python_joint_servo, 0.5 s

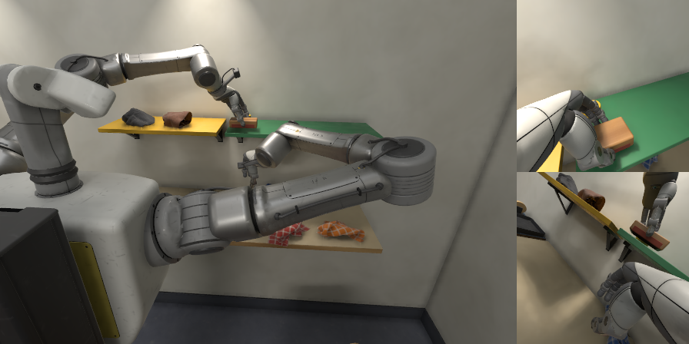R joints 45 106 -38 131 -104 36 -143, 502 -293 208, 29 11 -95, 89 35 31, 38, tips 14 24 134, 25 78 136, 6 78 135, -11 79 131. L joints 122 21 -82 64 -89 61 -97, 623 -263 388, 4 -44 -90, -100 1 -5, 44, tips 13 -18 134, 25 -79 136, 6 -79 135, -11 -79 132. Torso joints 642. Base. Camera -327 -362 622, 91 4 -42, 5 -100 2
right.servo_j([0.792, 1.842, -0.664, 2.281, -1.812, 0.621, -2.489])
right.gripper.move(0.038)
right.move_thumb(0.014, 0.024, 0.134)
right.move_index(0.025, 0.078, 0.136)
right.move_middle(0.006, 0.078, 0.135)
right.move_ring(-0.011, 0.079, 0.131)
left.servo_j([2.135, 0.373, -1.425, 1.112, -1.561, 1.065, -1.687])
left.gripper.move(0.044)
left.move_thumb(0.013, -0.018, 0.134)
left.move_index(0.025, -0.079, 0.136)
left.move_middle(0.006, -0.079, 0.135)
left.move_ring(-0.011, -0.079, 0.132)
torso.move(0.642)
base.move(0.000, 0.000, 0.000)

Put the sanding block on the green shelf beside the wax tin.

right.move_index(0.025, 0.078, 0.135)
left.servo_j([2.126, 0.376, -1.434, 1.140, -1.577, 1.053, -1.662])
left.gripper.move(0.029)
left.move_thumb(0.013, -0.047, 0.127)
left.move_index(0.024, -0.065, 0.133)
left.move_middle(0.006, -0.071, 0.133)
left.move_ring(-0.011, -0.075, 0.131)
